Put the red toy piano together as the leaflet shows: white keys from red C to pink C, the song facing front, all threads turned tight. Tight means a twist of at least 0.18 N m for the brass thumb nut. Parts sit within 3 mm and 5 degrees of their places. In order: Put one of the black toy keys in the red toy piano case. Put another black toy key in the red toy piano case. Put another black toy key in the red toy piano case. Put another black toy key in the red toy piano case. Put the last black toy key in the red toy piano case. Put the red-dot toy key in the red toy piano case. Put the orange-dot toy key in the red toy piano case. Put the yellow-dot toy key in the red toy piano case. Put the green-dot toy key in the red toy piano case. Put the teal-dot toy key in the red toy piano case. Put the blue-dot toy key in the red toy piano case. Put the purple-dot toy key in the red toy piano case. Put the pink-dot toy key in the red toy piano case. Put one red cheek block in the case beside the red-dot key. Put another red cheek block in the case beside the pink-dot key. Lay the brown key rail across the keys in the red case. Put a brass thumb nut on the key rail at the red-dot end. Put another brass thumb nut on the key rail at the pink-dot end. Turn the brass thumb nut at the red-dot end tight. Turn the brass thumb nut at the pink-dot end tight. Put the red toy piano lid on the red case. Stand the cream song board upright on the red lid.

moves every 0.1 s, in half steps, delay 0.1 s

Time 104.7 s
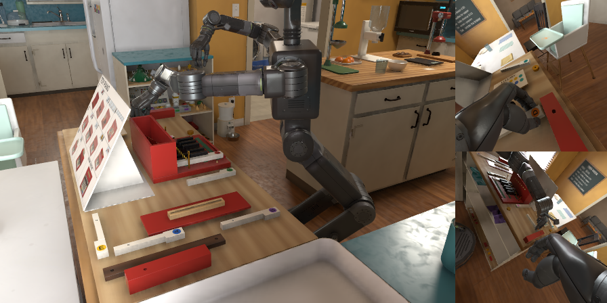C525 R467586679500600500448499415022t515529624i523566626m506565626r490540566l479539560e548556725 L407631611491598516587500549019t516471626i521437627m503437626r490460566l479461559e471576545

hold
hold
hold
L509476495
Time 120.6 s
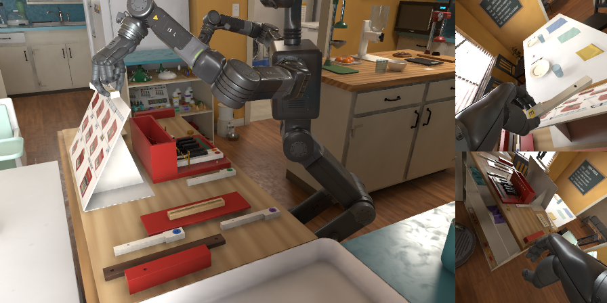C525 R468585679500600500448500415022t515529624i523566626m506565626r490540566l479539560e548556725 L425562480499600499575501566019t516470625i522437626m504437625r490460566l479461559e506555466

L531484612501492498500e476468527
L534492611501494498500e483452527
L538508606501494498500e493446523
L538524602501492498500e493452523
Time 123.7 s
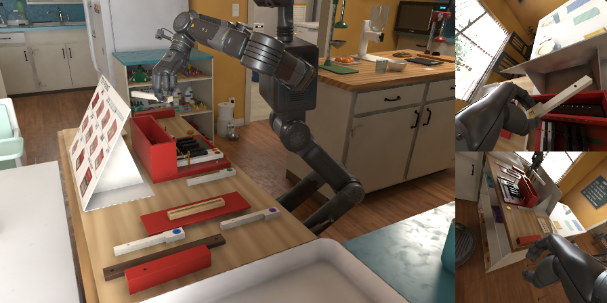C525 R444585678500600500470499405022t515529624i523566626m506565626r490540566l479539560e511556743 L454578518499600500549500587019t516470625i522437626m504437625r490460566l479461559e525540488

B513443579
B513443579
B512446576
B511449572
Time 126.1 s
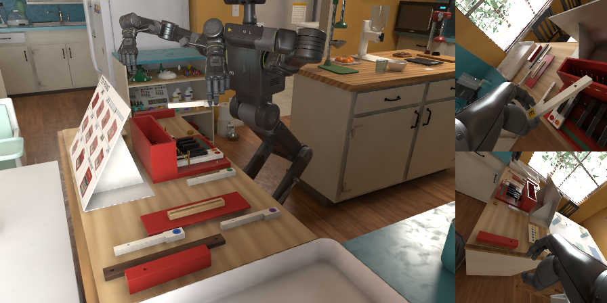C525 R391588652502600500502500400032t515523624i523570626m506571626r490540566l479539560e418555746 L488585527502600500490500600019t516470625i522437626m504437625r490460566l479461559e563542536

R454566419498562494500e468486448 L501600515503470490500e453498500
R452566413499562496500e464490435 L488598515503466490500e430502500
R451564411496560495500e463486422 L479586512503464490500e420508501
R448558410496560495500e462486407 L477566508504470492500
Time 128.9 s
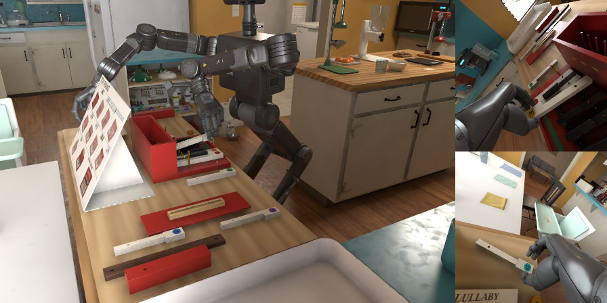C525 R356624592502599483401500489033t515523624i523571626m506571626r490540566l479539560e405554675 L484614530511599506457500590019t516470625i522437626m504437625r490460566l479461559e543545536

R501498504 L502502506496500501500
L502502506496500501500
R501498502 L501504504
L503504501
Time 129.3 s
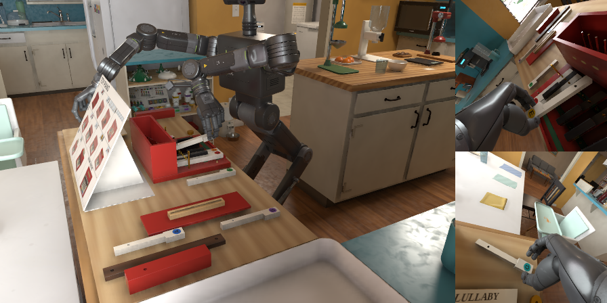C525 R356624592502599483401500489033t515523624i523571626m506571626r490540566l479539560e405554676 L485615531510599503457501590019t516470625i522437626m504437625r490460566l479461559e543546536

L501506502
L501506502
L501504502
L503506501
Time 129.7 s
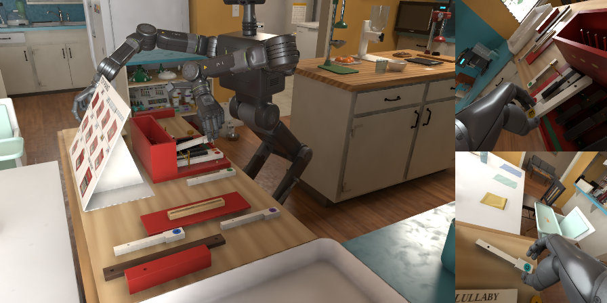C525 R356624592502599483401500489033t515523624i523571626m506571626r490540566l479539560e405554675 L485616531510599503457502590019t516470625i522437626m504437625r490460566l479461559e542546536

L506514504496500508500
L508522505492500513500
L506520504494498513500
L503516503
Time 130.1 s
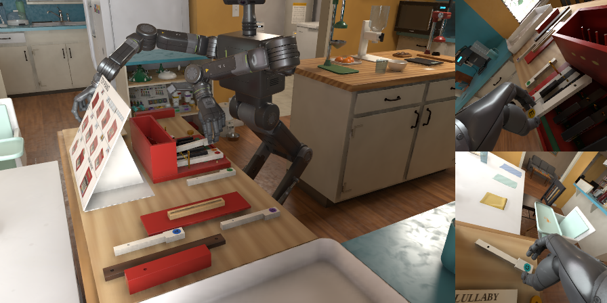C525 R356624592502599483401500489033t515523624i523571626m506571626r490540566l479539560e405554675 L485619531506600500457502590019t516470625i522436626m504437625r490460566l479461559e544548535

L501512502
L501510502
L501506502
hold
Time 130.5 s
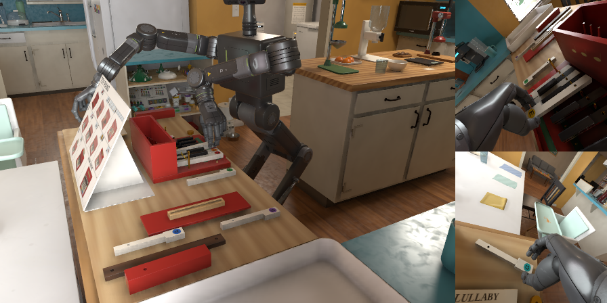C525 R356624592502599483401500489033t515523624i523571626m506571626r490540566l479539560e405554675 L485623532503600500456502590019t516470625i522437626m504437625r490460566l479461559e544550535

L501500502
hold
hold
hold
Lt499498500i499502500m500501500
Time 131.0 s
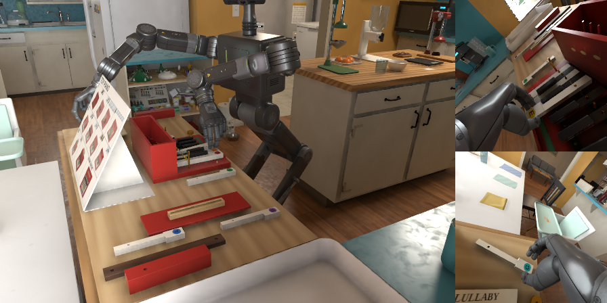C525 R356624592502599483401500489033t515523624i523571626m506571626r490540566l479539560e405554675 L485623532503600500456502590019t516470625i522436626m504437625r490460566l479461559e544550534

Lt501500500i500501500m500501500
Lt500501500i500499500m500499500
L503496501i500498500m500498500
L503490501t500501500i500497500m500497500
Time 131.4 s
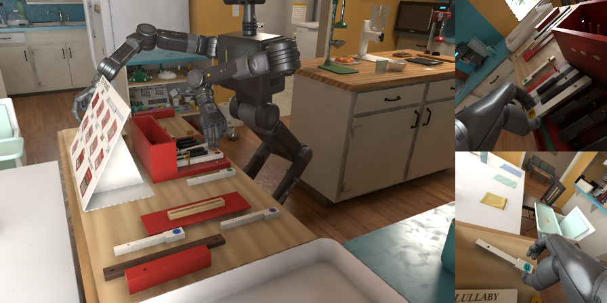C525 R356624592502599483401500489033t515523624i523571626m506571626r490540566l479539560e405554675 L485623532503600500456502590022t517473625i522435626m504436625r490460566l479461559e544550534

L503482501t500502500i500497500m500497500
L501470502t499504499i501495499m501495499
L501462502500502500500t499503499i501497499m501497500
L502470499500516500500m501499500
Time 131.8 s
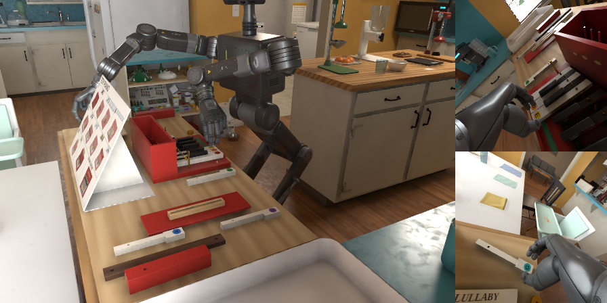C525 R356624592502599483401500489033t515523624i523571626m506571626r490540566l479539560e405554675 L485619532503600500456502590029t516475625i522431626m505431625r490460566l479461559e545549535

L505482496500530500500t499500500i501500500m501500501e528486501
L509492490498544501500m501500500
L514496484498552501500
L516500479500558500500
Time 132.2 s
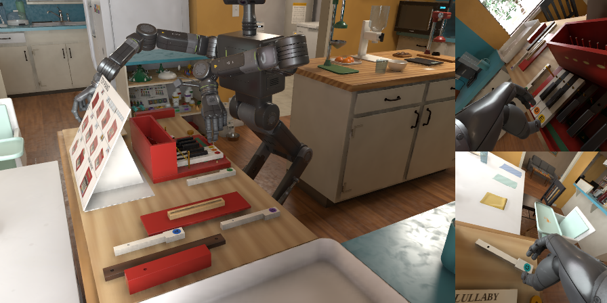C525 R356624592502599483401500489033t515523624i523571626m506571626r490540566l479539560e405554675 L486616530503600498478502598031t515476624i523430626m506431625r490460566l479461559e550546535

L517500477500558500500
L516502475501558502500
L518504474501558502500e586520507
L518504474500558500500
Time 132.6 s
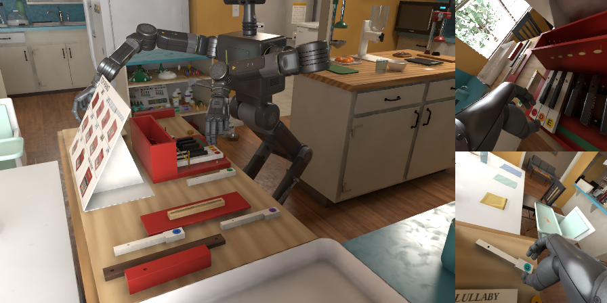C525 R356624592502599483401500489033t515523624i523571626m506571626r490540566l479539560e405554675 L489617525502600498518502598031t515476624i523430626m506431625r490460566l479461559e567550534

L518504472500560500500
L518506472500558500500
L518504472501558502500
L516504475501558502500
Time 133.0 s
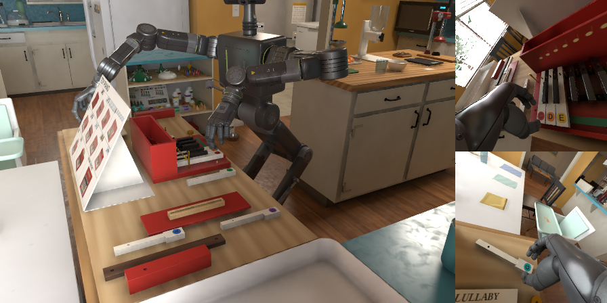C525 R356624592502599483401500489033t515523624i523571626m506571626r490540566l479539560e405554675 L493618519501600498556501583031t515476624i523430626m506431625r490460566l479461559e583555537

L516504475500558500500
L516504475500558500500
L515502476500560500500
L515502476500560500500
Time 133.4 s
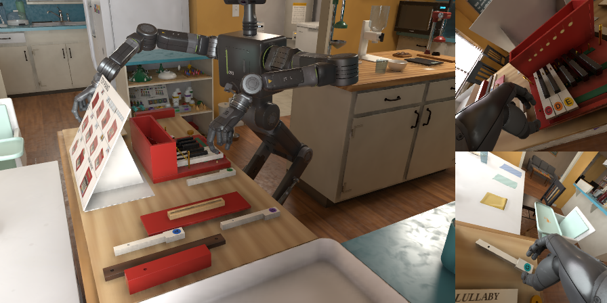C525 R356624592502599483401500489033t515523624i523571626m506571626r490540566l479539560e405554675 L496620513500600499584501554031t515476624i523430626m506431625r490460566l479461559e593560540

L513504476498558501500
L513504478500558500500
L511502479500558500500
L510500481500560500500
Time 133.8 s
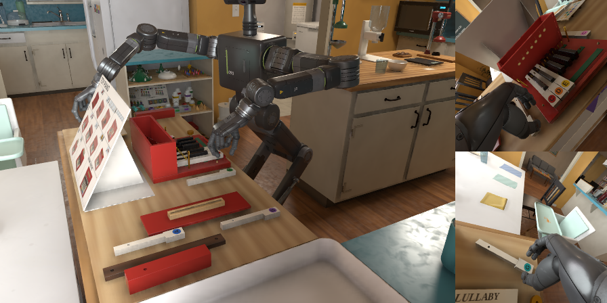C525 R356624592502599483401500489033t515523624i523571626m506571626r490540566l479539560e405554675 L498621508500600499599501516031t515476624i523430626m506431625r490460566l479461559e594562541

L510502481500560500500
L509502484500560500500
L507502485500560500500
L508500487498560501500
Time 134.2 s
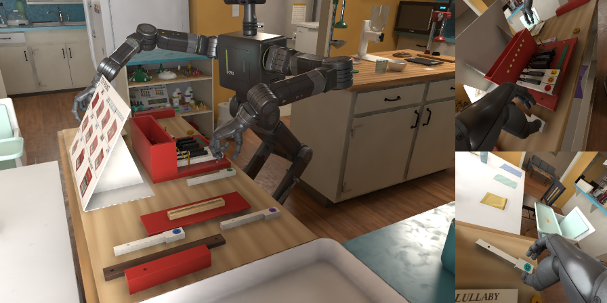C525 R356624592502599483401500489033t515523624i523571626m506571626r490540566l479539560e405554675 L500622504499600500597501475031t515476624i523430626m506431625r490460566l479461559e588562538

L506500487498560501500e439498479
L506500487500558500500e434498481
L505502490499558498500e427500482
L504502492499558498500e427502486
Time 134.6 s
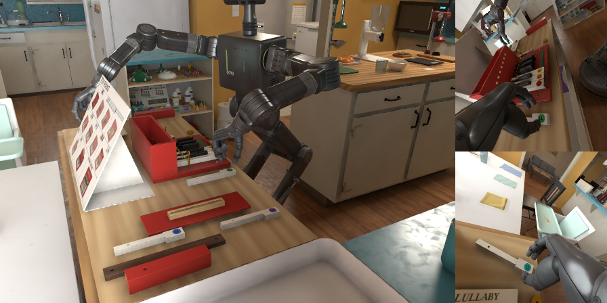C525 R356624592502599483401500489033t515523624i523571626m506571626r490540566l479539560e405554675 L502622501499600500579501439031t515476624i523430626m506431625r490460566l479461559e577563534

L502504495499558498500
L502508495499550498500
L501510497500538500500
L502506499498520501500
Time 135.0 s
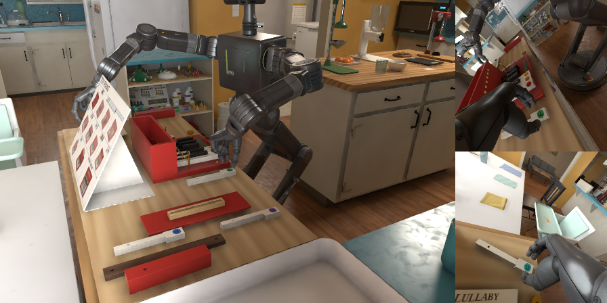C525 R356624592502599483401500489033t515523624i523571626m506571626r490540566l479539560e405554675 L502624499500600501551501414031t515476624i523430626m506431625r490460566l479461559e563564532

hold
hold
hold
hold
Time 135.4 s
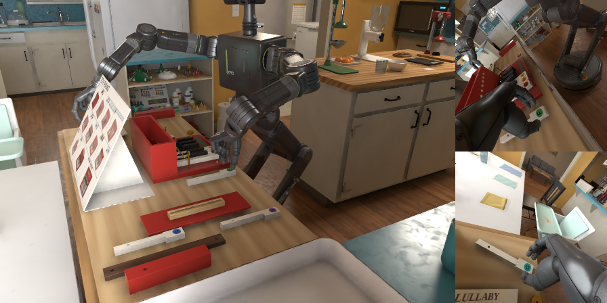C525 R356624592502599483401500489033t515523624i523571626m506571626r490540566l479539560e405554675 L502625499499600500546500411031t515476624i523430626m506431625r490460566l479461559e560565532

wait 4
L499496504
hold
L499496504
hold
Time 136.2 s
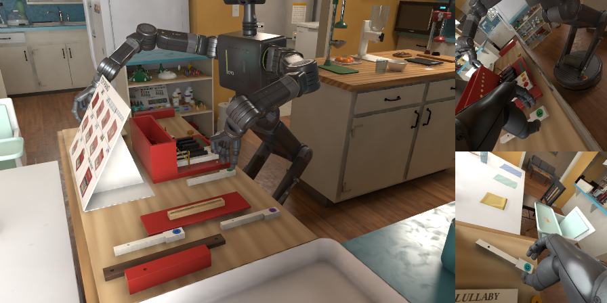C525 R356624592502599483401500489033t515523624i523571626m506571626r490540566l479539560e405554675 L502625499499600500546500411031t515476624i523430626m506431625r490460566l479461559e560564532

hold
L499510504499502498500
L498526505
L496534506
L499530504
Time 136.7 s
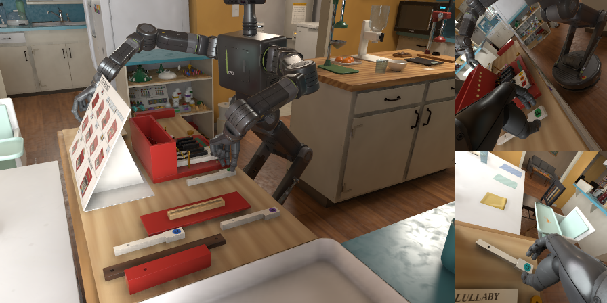C525 R356624592502599483401500489033t515523624i523571626m506571626r490540566l479539560e405554675 L502628499500600500546500411031t515476624i523430626m506431625r490460566l479461559e559566531

L501516504
L501504504
hold
hold
Lt501493500i498506500m498507500
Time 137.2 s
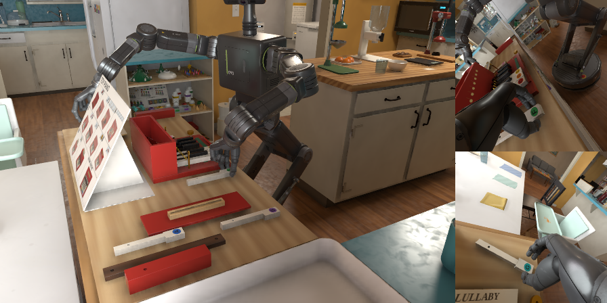C525 R356624592502599483401500489033t515523624i523571626m506571626r490540566l479539560e405554675 L502632499500600500546500411031t515476624i523430626m506431625r490460566l479461559e559568531

Lt501491500i498509500
L501498502i498508500
Lt500493500i499506500m499504500
Lt500490499i499508498m499506499
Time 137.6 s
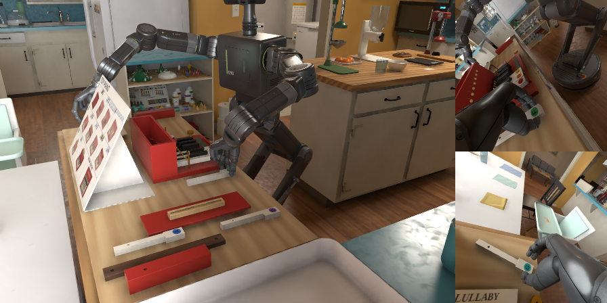C525 R356624592502599483401500489033t515523624i523571626m506571626r490540566l479539560e405554675 L502632499500600500546500411021t516471625i522436626m504435626r490460566l479461559e559568531

Lt501487497i499511496m500508498
Lt501484495i499512495m501509497
Lt502481493i499513495m501509496
Lt502479493i499515495m501509496
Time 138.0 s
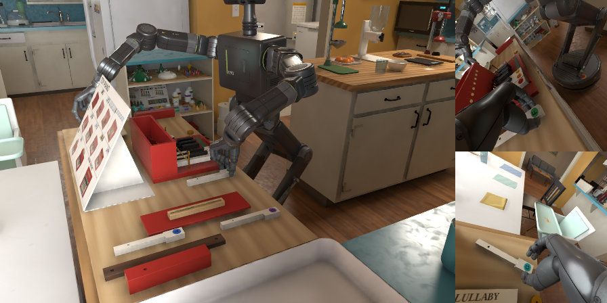C525 R356624592502599483401500489033t515523624i523571626m506571626r490540566l479539560e405554675 L502632499500600500546500411019t515471625i521437625m504437626r490460566l479461559e559568531

hold
hold
L501474504
L503448508e511474502
